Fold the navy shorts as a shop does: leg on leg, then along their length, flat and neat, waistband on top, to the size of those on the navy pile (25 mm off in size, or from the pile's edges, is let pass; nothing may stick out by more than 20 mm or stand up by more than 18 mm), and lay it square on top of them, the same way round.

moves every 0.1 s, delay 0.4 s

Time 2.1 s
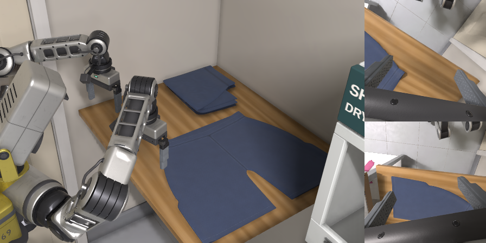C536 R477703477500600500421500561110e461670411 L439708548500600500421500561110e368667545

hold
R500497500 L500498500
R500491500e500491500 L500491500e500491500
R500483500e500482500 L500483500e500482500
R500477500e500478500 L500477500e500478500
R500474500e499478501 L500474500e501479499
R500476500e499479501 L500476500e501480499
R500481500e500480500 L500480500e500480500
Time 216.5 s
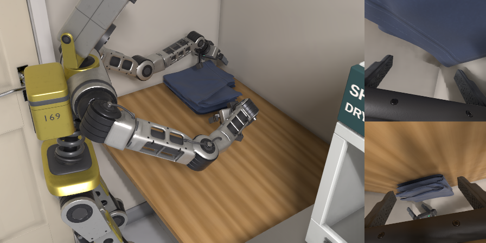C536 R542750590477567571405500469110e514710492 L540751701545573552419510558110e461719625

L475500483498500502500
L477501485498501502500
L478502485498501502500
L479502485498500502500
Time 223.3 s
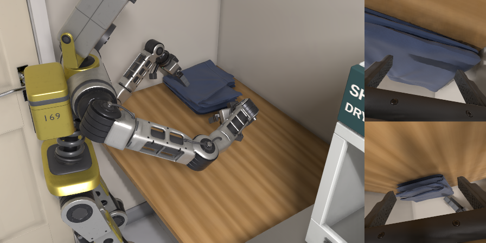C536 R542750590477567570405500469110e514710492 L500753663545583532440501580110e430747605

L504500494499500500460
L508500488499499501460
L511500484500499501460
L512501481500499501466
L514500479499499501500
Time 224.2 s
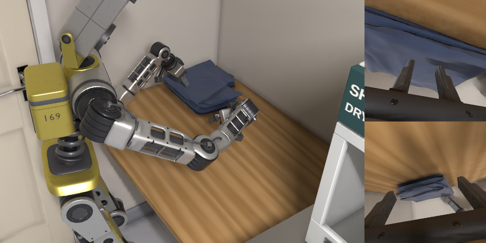C536 R542750590477567570405500469110e514710492 L505752654544584532439501579036e434747601

L513500480499499501500
L512501483499499501500
L509501487
L505500493
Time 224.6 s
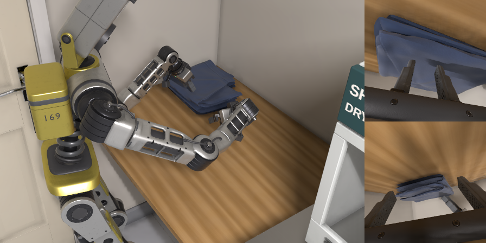C536 R542750590477567570405500469110e514710492 L512752644541585532437501578036e438746596

hold
hold
hold
L500501500
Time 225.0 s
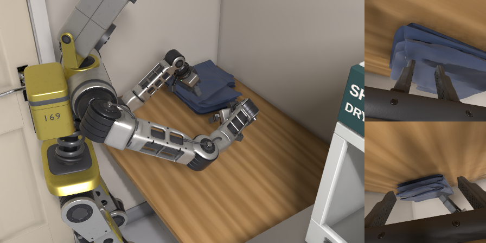C536 R542750590477567571405500469110e514710492 L517753637539586531436501577036e442745592

L500504500
L500506500
L500506500
L500506499
L500506499
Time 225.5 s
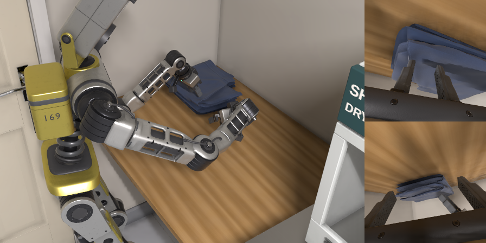C536 R542750590477567571405500469110e514710492 L517753636539586531436501577036e442745592

L500505500
L500505500
L500506500
L500506500500500501500
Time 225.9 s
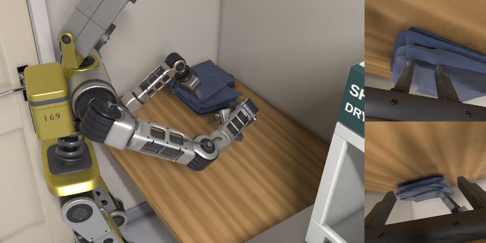C536 R542750590477567571405500469110e514710492 L517756636539586531436501577036e441745591

L500505500
L500505501
L500506500
L500506500
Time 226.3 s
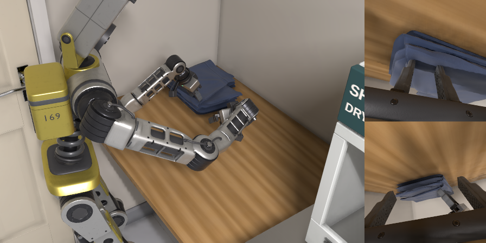C536 R542750590477567571405500469110e514710492 L517758636539587531436501577036e440746591

L500505500
L500504500
L500504500
hold
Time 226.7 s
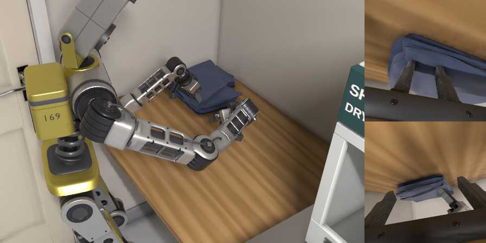C536 R542750590477567571405500469110e514710491 L517760636539587531436501577036e439746591

hold
hold
hold
hold
hold
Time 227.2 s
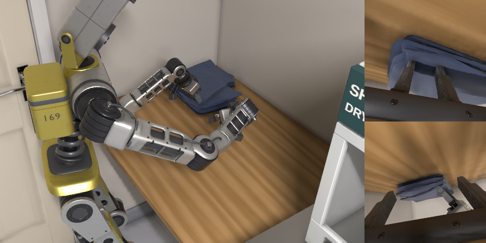C536 R542750590477567571405500469110e514710492 L517761636539587532436501577036e438746590

hold
L500502500
L500500500
L500497500
L501496500
L501495500
L500494500
L500494500
L500494500
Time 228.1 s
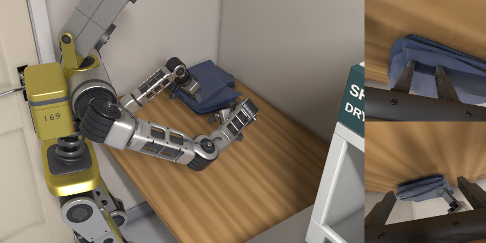C536 R542750590477567571405500469110e514710492 L517760636539587531436501577036e439746591

L499494500
L499494499
L499494499
L499495500
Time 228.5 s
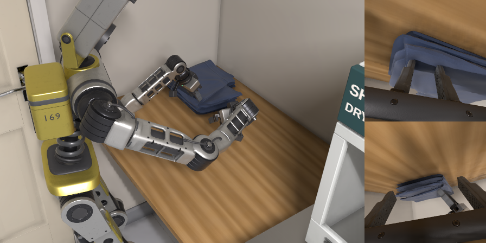C536 R542750590477567571405500469110e514710492 L517758636538587531436501577036e440746591

L499495500
L499495499
L499495499
L498495499
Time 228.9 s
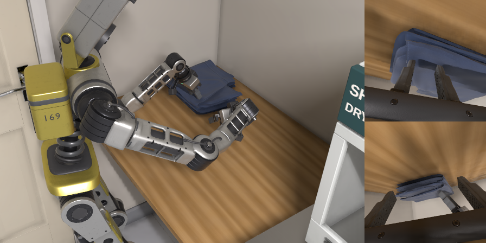C536 R542750590477567571405500469110e514710492 L517755636539587531436501577036e441745591

L497495498
L497495498
L498495498
L498495499
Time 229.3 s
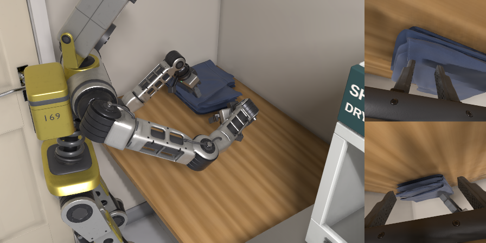C536 R542750590477567571405500469110e514710491 L517753635539587531436501577036e441745591

L498497499
hold
hold
L501500501500500500514
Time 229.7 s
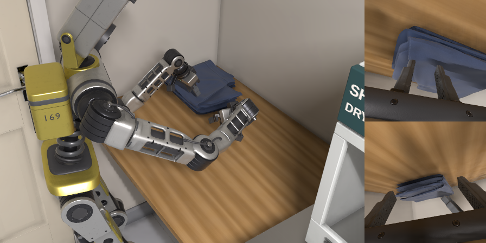C536 R542750590477567571405500469110e514710491 L515750634539587531436501577036e441745591

L506500502500502500500
L511500504500504500500
L514501505501506501500
L515501506501507501500
L516501506501508501500
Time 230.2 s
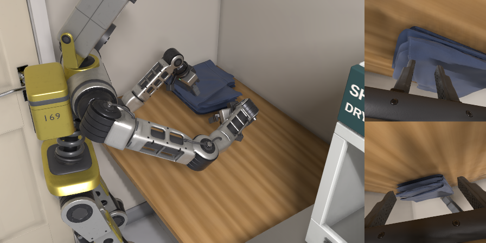C536 R542750590477567571405500469110e514710492 L515750634539587531436501577036e442745591

L516501506501509501500
L516502506501510501500
L515503506501510501500
L513503505501510501500
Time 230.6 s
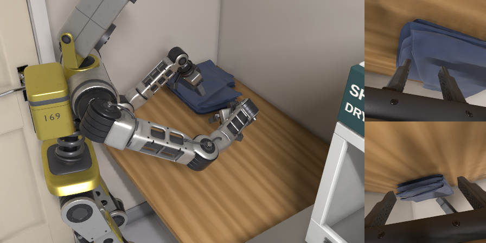C536 R542750590477567571405500469110e514710491 L521750636540587529443499582050e445743595

L511503504502511501500
L508504503502511502500
L505505501501509502500
L502506501501507501500
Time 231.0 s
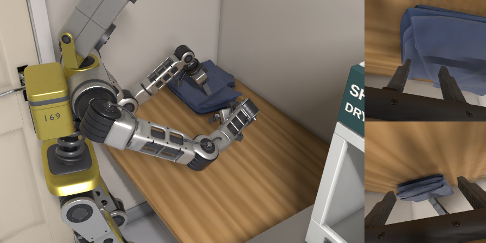C536 R542750590477567571405500469110e514710491 L528751639542587524455497589050e449740600

L501507500500505500500
L500509500
L500511500
L500511500
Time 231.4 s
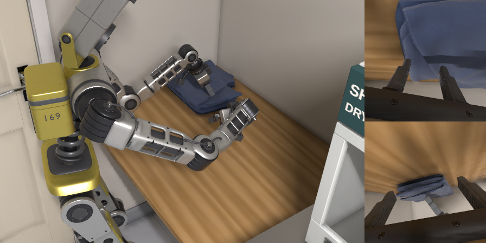C536 R542750590477567571405500469110e514710491 L531753640543588520469494595050e450739604

L500510500
L500506500
hold
hold
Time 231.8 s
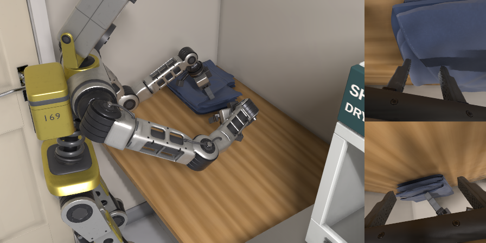C536 R542750590477567571405500469110e514710491 L532757641544588517474494596050e448740604

hold
L500501500
L501502500
L501503500
L501502500
L501503500
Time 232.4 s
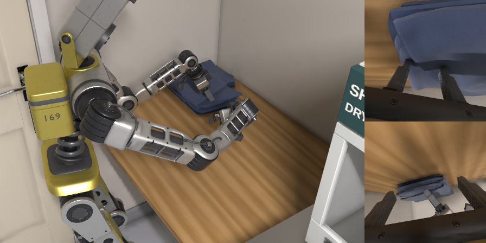C536 R542750590477567571405500469110e514710492 L532760641544588517474494596050e447740604

L501503501
hold
L501502500
hold
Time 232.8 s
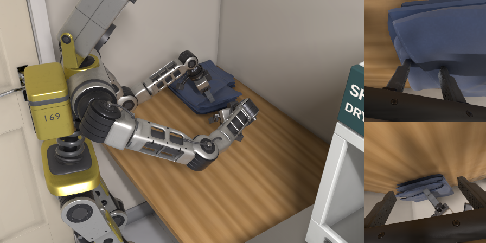C536 R542750590477567571405500469110e514710492 L532760641544588518474494596050e447740604

L501502501
L501503501
hold
L500503500
L499503499
L499503499
L499503499
L498504498
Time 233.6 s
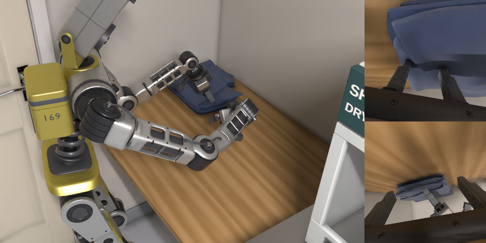C536 R542750590477567571405500469110e514710492 L532761641544588518474494596050e448740604

hold
L498505498
L497505498
L497505498
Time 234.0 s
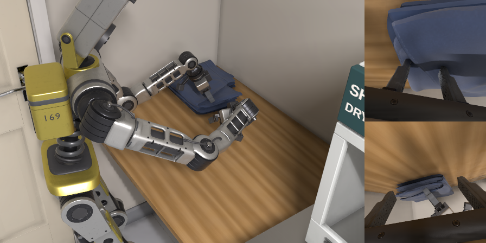C536 R542750590477567571405500469110e514710492 L532761641544588518474493596050e447740604

L497506498
hold
hold
hold
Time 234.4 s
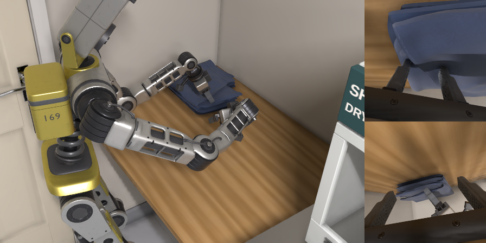C536 R542750590477567571405500469110e514710492 L532761640545587518474493596050e446741603

L497506498
L496506497
L496506497
L496506497
L496506497
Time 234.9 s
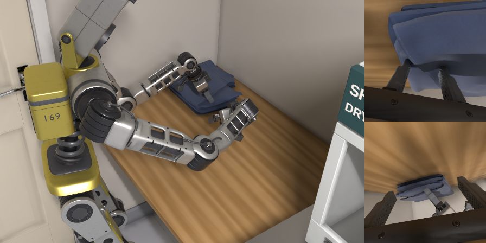C536 R542750590477567571405500469110e514710492 L532761640545587518474493596050e446741603

L496506497
L496506497
L495506497
hold
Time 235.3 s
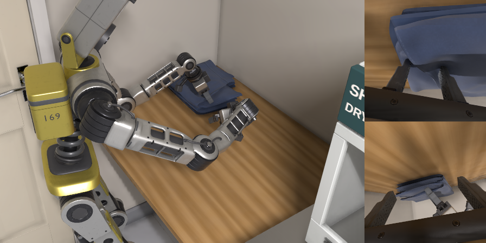C536 R542750590477567571405500469110e514710492 L531761640545587518474493596050e445741603

L496506497499500502500
hold
hold
hold
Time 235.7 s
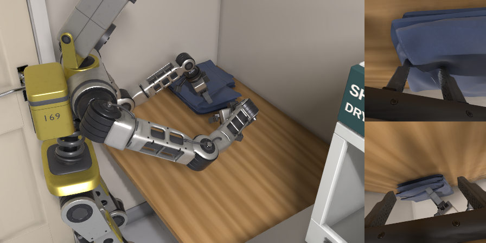C536 R542750590477567571405500469110e514710492 L530761639545587518474493596050e445742602

L496506498
hold
L495505497
L495505497
L495506497
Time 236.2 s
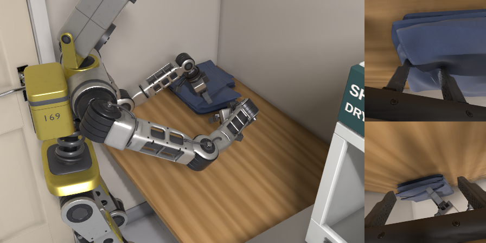C536 R542750590477567571405500469110e514710492 L530761639545587519474493596050e444742602

L496505497
L495505497
L495505497
L496505497
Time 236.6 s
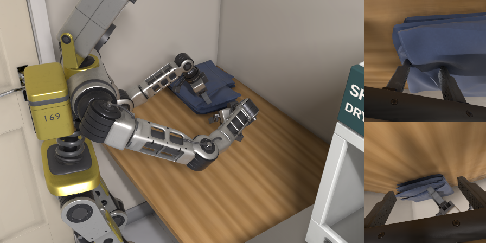C536 R542750590477567571405500469110e514710492 L529761638545587519474493596050e444743602

L496505498
L496505498
hold
hold
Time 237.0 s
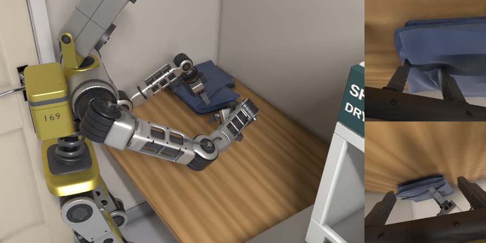C536 R542750590477567571405500469110e514710492 L528761638545587519474493596050e443743601

hold
L499504500
L500503500
L500500501
L500497501
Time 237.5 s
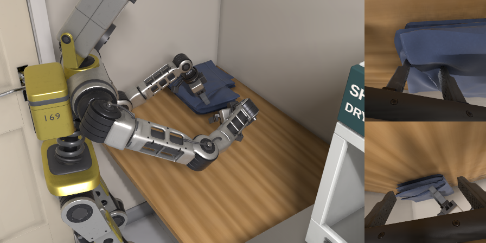C536 R542750590477567571405500469110e514710491 L527761637545587518474493596050e442743601

L501492501
L501486502
L502483504
L502483506
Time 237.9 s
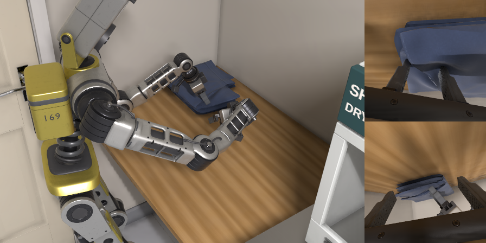C536 R542750590477567571405500469110e514710492 L527761637544588518474493596050e443743601

L503485507
L503489507
L502494504
hold
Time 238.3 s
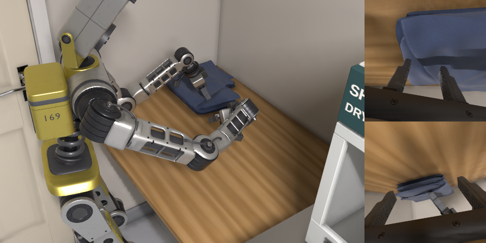C536 R542750590477567571405500469110e514710491 L528754639544588518474493596050e446741603

hold
hold
L504500506500501498500
L508500511500502497500
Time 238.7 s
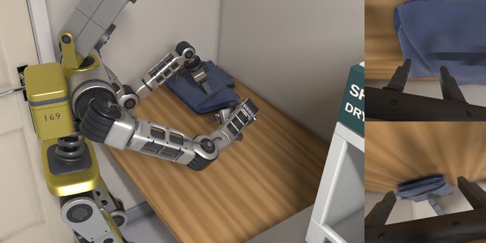C536 R542750590477567571405500469110e514710492 L529750641544588518474494596050e449739605

L510500515500502496500
L511501516500502496500
L512500517500502495500
L513500518500503495500
L513500519500503495500
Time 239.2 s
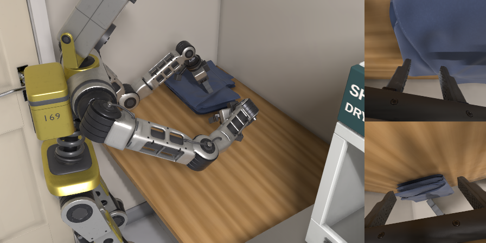C536 R542750590477567571405500469110e514710491 L530750642546587517475494597050e449738607

L514500520500503494500
L514501520500503493500
L514500520500503493500
L514500520501503494500
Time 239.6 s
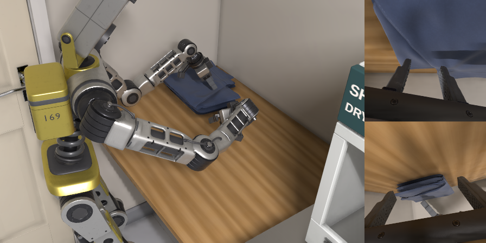C536 R542750590477567571405500469110e514710491 L535751650552584515478496597050e451736611

L514500519501503494500
L514502518500503494500
L513502518500503493500
L513501517500504493500
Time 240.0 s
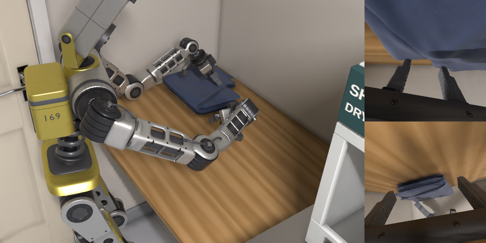C536 R542750590477567571405500469110e514710491 L542751660561579512483498599050e452733616

L512501517500503494500
L511502515500502496500
L510504513500502497500
L510507512
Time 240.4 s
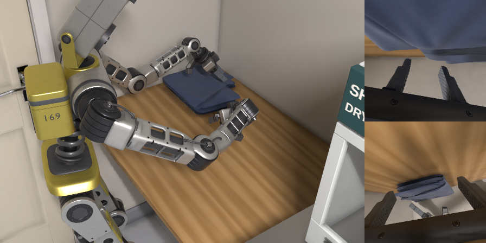C536 R542750590477567571405500469110e514710491 L549751668569572509488499599050e455728621

L509510510
L508510508
L507509506
L504506503
